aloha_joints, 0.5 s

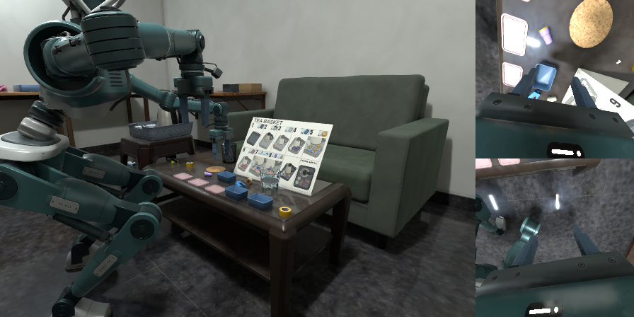R joints 92 63 -82 126 -84 97 24, 359 -239 722, 1 0 -100, 63 -78 0, 70. L joints 59 29 -72 79 63 -87 -8, 511 157 511, 0 0 -100, 81 58 0, 68. Torso joints 107. Base. Camera 287 -1015 817, 24 93 -26, 97 -25 -1
[1.031, 0.507, -1.252, 1.387, 1.108, -1.521, -0.137, 0.62, 1.602, 1.101, -1.429, 2.204, -1.464, 1.695, 0.426, 0.64, 0.107, 0.000, 0.000, 0.000]

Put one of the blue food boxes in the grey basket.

[1.030, 0.509, -1.252, 1.388, 1.108, -1.519, -0.137, 0.62, 1.602, 1.100, -1.430, 2.203, -1.464, 1.696, 0.427, 0.64, 0.107, 0.006, -0.017, -0.041]
